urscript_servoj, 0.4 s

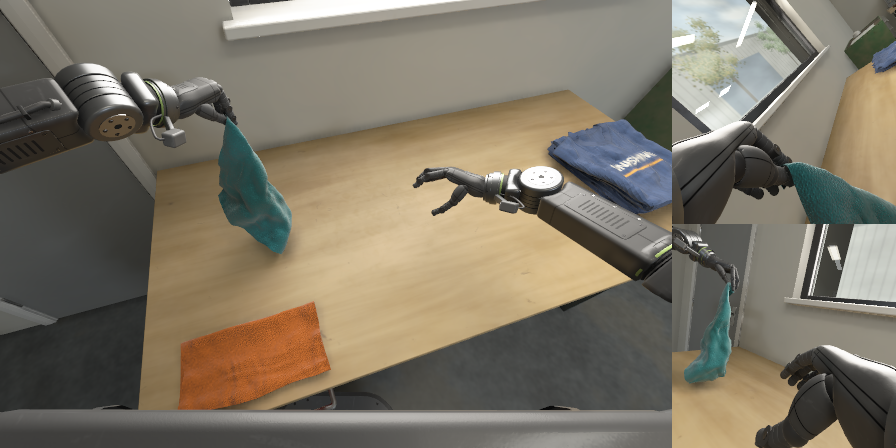R joints 47 59 -63 85 145 -40 -53, 537 -203 972, -5 67 -74, 75 52 41, 60, tips 13 3 105, 18 75 105, 3 75 105, -10 76 102, -23 75 92. L joints 103 65 -105 111 65 -26 32, 586 200 1131, 37 -22 -90, -77 47 -43, 0, tips 11 -37 105, 18 -43 106, 4 -41 106, -11 -38 102, -24 -40 92. Torso joints 788. Base. Head 0 54. Camera 126 0 1448, 58 0 -81, 0 -100 0
servoj([0.8138, 1.0323, -1.1018, 1.4768, 2.5269, -0.7029, -0.9252]) # right
rq_move(67) # right
set_thumb([0.013, 0.003, 0.105]) # right
set_index([0.018, 0.075, 0.105]) # right
set_middle([0.003, 0.075, 0.105]) # right
set_ring([-0.010, 0.076, 0.102]) # right
set_little([-0.023, 0.075, 0.092]) # right
servoj([1.7906, 1.1392, -1.8317, 1.9317, 1.1300, -0.4509, 0.5627]) # left
rq_move(255) # left
set_thumb([0.011, -0.037, 0.105]) # left
set_index([0.018, -0.043, 0.106]) # left
set_middle([0.004, -0.041, 0.106]) # left
set_ring([-0.011, -0.038, 0.102]) # left
set_little([-0.024, -0.040, 0.092]) # left
set_torso([0.788])
set_base([0.000, 0.000, 0.0000])
set_head([0.0011, 0.9501])

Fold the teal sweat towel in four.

servoj([0.7322, 0.9686, -0.9576, 1.3434, 2.5740, -0.9290, -0.9921]) # right
set_index([0.018, 0.076, 0.105]) # right
set_middle([0.003, 0.076, 0.105]) # right
set_little([-0.023, 0.077, 0.091]) # right
servoj([1.7725, 1.0437, -1.6915, 2.0454, 0.8282, -0.5917, 0.9412]) # left
set_thumb([0.018, -0.076, 0.082]) # left
set_index([0.015, -0.020, 0.094]) # left
set_middle([0.005, -0.029, 0.099]) # left
set_ring([-0.011, -0.039, 0.102]) # left
set_little([-0.024, -0.039, 0.092]) # left
set_base([0.000, 0.000, 0.0003])
